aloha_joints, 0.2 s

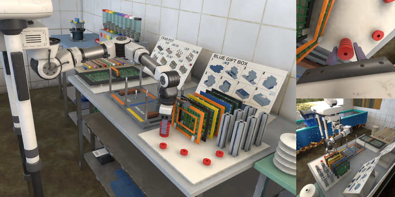R joints -4 100 98 97 81 81 -47, 621 -368 844, 0 0 -100, -71 -71 -1, 48. Torso joints 583. Base. Camera 1 -1107 1405, 53 75 -41, 83 -55 6
[-0.065, 1.740, 1.711, 1.692, 1.421, 1.418, -0.819, 0.43, 0.583, 0.000, 0.000, 0.000]

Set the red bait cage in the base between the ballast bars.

[-0.065, 1.740, 1.711, 1.692, 1.421, 1.418, -0.819, 0.26, 0.583, 0.000, 0.000, 0.000]
